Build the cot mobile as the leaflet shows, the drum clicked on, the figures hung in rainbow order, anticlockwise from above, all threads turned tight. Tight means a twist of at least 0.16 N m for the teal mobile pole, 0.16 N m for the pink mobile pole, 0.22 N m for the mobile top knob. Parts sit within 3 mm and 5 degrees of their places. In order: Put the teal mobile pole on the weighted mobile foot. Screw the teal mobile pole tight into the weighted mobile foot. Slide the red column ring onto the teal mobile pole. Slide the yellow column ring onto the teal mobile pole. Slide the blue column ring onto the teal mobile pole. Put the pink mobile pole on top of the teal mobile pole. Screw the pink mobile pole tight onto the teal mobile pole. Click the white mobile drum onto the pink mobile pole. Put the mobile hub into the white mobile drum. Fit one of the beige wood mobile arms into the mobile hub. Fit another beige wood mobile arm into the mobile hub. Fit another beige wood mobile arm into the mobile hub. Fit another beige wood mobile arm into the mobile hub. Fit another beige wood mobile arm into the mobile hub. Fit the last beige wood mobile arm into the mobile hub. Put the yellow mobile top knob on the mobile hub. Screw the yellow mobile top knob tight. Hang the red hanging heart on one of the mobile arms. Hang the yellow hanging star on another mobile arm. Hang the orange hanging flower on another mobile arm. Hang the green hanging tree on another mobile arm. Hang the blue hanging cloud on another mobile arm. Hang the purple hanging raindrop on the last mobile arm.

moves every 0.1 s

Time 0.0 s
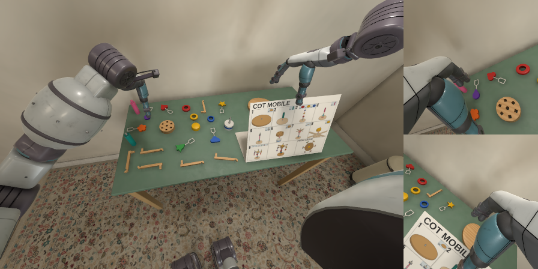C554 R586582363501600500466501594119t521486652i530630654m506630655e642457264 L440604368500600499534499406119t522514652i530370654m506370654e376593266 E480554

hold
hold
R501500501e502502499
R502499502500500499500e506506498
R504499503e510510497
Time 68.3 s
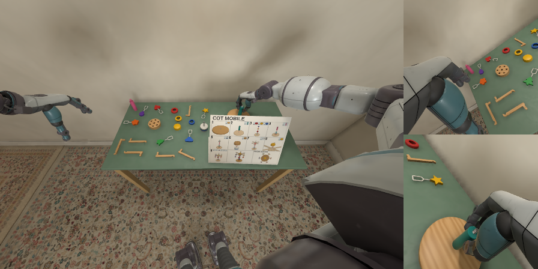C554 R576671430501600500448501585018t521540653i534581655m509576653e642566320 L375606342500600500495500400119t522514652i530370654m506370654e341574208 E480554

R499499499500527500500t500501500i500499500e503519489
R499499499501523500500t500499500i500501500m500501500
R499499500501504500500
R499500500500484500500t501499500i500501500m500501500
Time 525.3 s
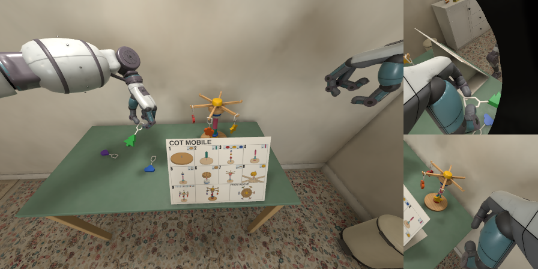C544 R608551341500600500457500590017t524532633i526584635m509554593e675537228 L440592362473593474410485541009t525464633i526424636m509446586e371525300 E498543

L545460504505484500500e507478502
L546462503504484501500e509480503
L547464503504484500500e511479504
L548466503504484500500e513479505
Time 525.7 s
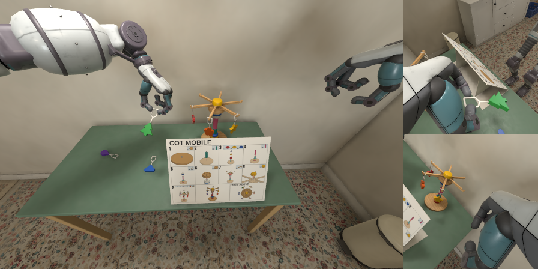C544 R608551341500600500457500590017t524532633i526584635m509554593e675537229 L459576363477594474404481519009t525464633i526424636m509446586e375516302 E498543

L549466504505484500500e514475504
L550469503505484500500e516476505
L552471504505483499500e517477505
L553474505505482499500e520477506
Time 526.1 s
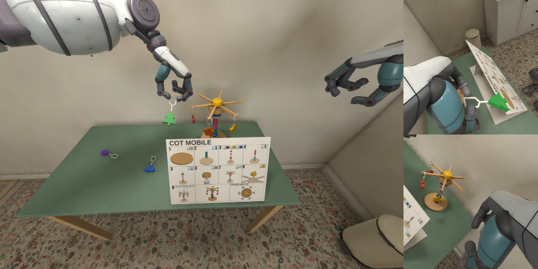C544 R608551342500600500457500590017t524532633i526584635m509554593e675537229 L479563365481595475402480496009t525464633i526424636m509446586e382506304 E498543

L554477507505481499500e523475506
L555480508506481499500e526473506
L556484510506480500500e529472506
L556487511507478500500e533469505
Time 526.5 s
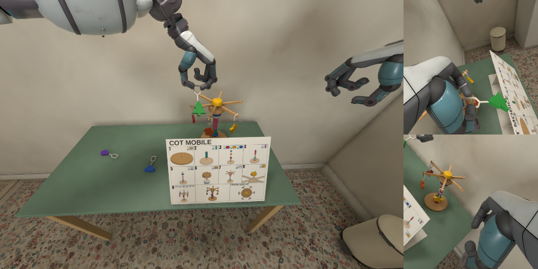C544 R608551342500600500457500590017t524532633i526584635m509554593e675537228 L501555368487597478407481469009t525464633i526424636m509446586e393495307 E498543

L556494514508477500500e537468504
L556499517509476500500e543466503
L556505520510475501500e552463502
L554510523510474502500e556470504
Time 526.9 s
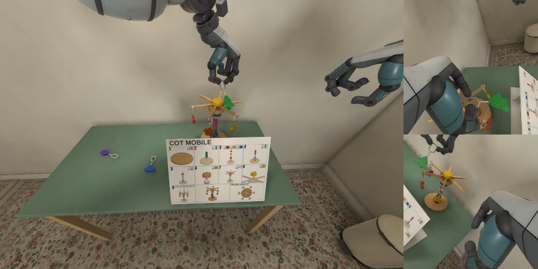C544 R608551342500600500457500590017t524532633i526584635m509554593e675537228 L523554375492598484423484438009t525464633i526424636m509446586e411482309 E498543

L551517525510474503500e557487511
L547522529511473504500e556505518
L543529532511473505500e558519523
L540533534510473505500e561525522
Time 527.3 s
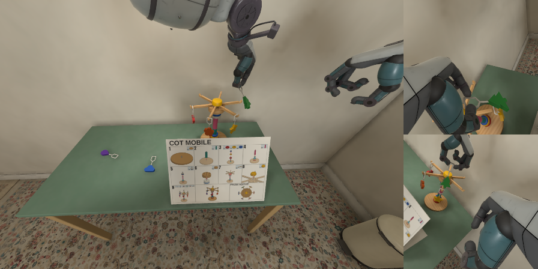C544 R608551342500600500457500590017t524532633i526584635m509554593e675537229 L542562386490599493452489413009t525464633i526424636m509446586e433482315 E498543

L537536535510474506500e565531521
L534537536509474508500e568539519
L530540536508475509500e568552519
L527542537507475509500e569564516
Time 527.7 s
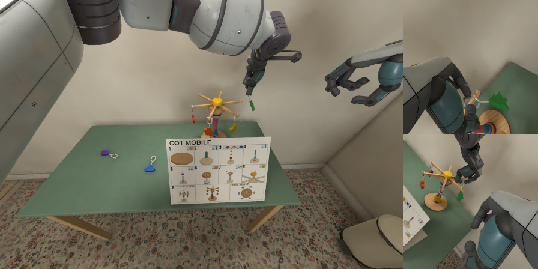C544 R608551342500600500457500590017t524532633i526584635m509554593e675537229 L555576400482598498486495401009t525464633i526424636m509446586e459497323 E498543

L523543537506477509500e568571510
Re500500499 L519541535505478509500e570571501
L513533527504483508500e560560494
L509524517504488506500e546542491
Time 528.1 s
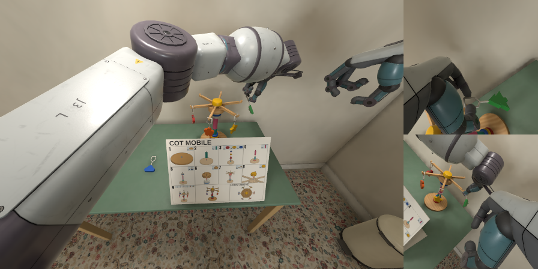C544 R608552342500600500457500590017t524532633i526584635m509554593e675537228 L563591413472596495516500401009t525464633i526424636m509446586e486525325 E498543

L503512509e524522495
L500506503502498502500
L498501501
hold
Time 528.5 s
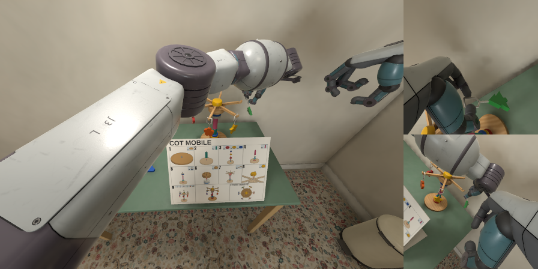C544 R608551342500600500457500590017t524532633i526584635m509554593e675537228 L564594416469595496521503402009t525464633i526424636m509446586e493530323 E498543

hold
L495500499499499501500e496504502
L489499498498497502500e494510503
L483500497498497502500e487512506
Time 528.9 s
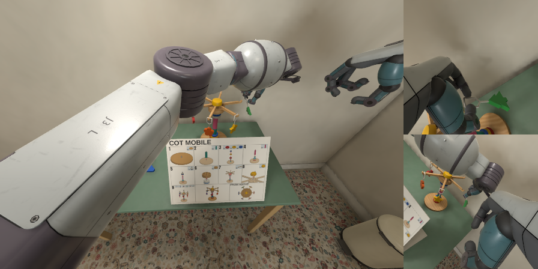C544 R608551342500600500457500590017t524532633i526584635m509554593e675537228 L562593415468595495523502403009t525464633i526424636m509446586e491532324 E498543

L482501497499498502500e484510507
L483502497e480509507
L487504497e483509506
L491506497e489509505
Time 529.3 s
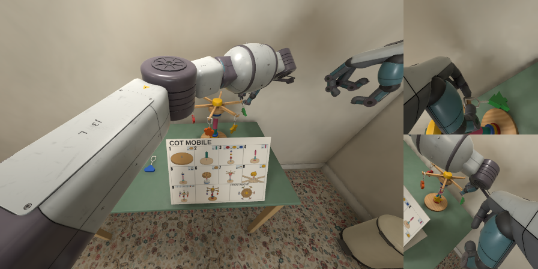C544 R608551342500600500457500590017t524532633i526584635m509554593e675537228 L555594414466594494524502403009t525464633i526424636m509446586e484536327 E498543

L495508498e494511503
L498507499499500500500
L499506500
hold
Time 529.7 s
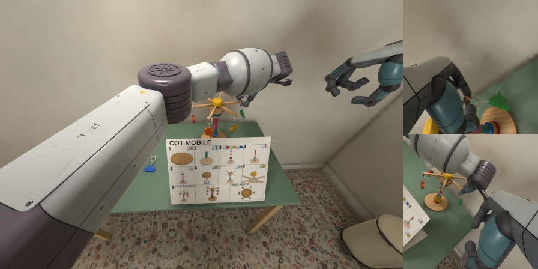C544 R608551341500600500457500590017t524532633i526584635m509554593e675537228 L554597413466594493524501403009t525464633i526424636m509446586e482539327 E498543

L500501500
hold
hold
hold
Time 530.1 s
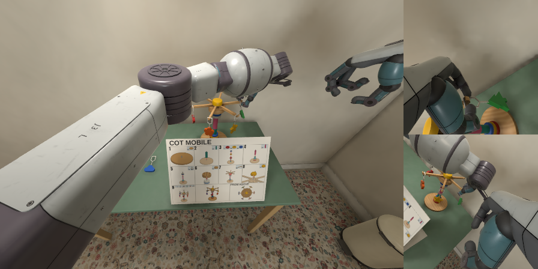C544 R608551342500600500457500590017t524532633i526584635m509554593e675537228 L554597413466594493524501403009t525464633i526424636m509446586e482539327 E498543

hold
hold
hold
L501500495
L502500491t501497499i501504498m500500499
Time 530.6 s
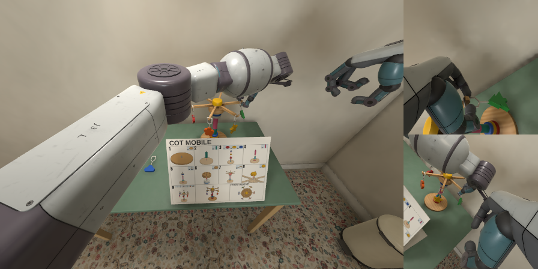C544 R608551342500600500457500590017t524532633i526584635m509554593e675537228 L554597412466594493524501403009t525464633i526424636m509446586e482539327 E498543

L502500492t501494498i501507497m500500497
Lm500500496
L500500501t501493498m500500496
L500501504t501495499i501506498m500500498
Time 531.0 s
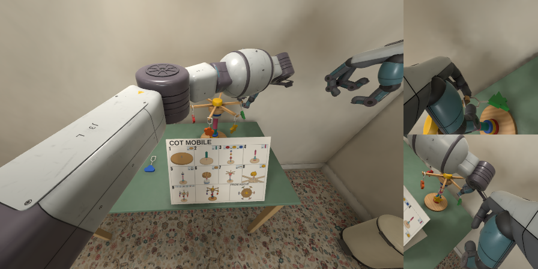C544 R608551342500600500457500590017t524532633i526584635m509554593e675537228 L554597411466594493524501403009t525464633i526424636m509445581e481539328 E498543

Lt500498499i500502499m500500501
L501500502t500500499i500499500m500500503
Lt500501500m500500502
Li500498500
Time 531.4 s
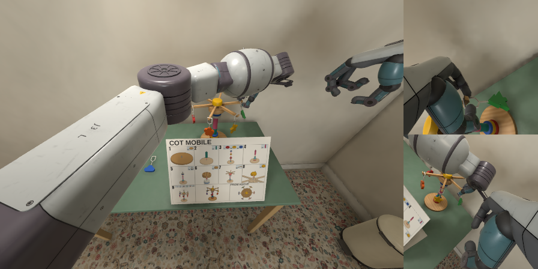C544 R608551342500600500457500590017t524532633i526584635m509554593e675537228 L554597412466594493524501403010t525464633i526423636m509445583e482539327 E498543

Lt500502500i500498500m500500501
Lt500504500i499493500m500500505
L499495500t500504500m500500507
L499489500t499502500m500500506
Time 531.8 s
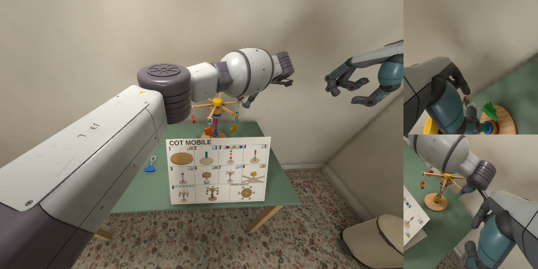C544 R608551342500600500457500590017t524532633i526584635m509554593e675537228 L554597412466594493524501403016t525468633i526418636m509446588e482539327 E498543

L498479499m500500504
L494473497500501500500t500499500
L483471492501505499500m500500502e465481507
L470475487501509498500e442482510
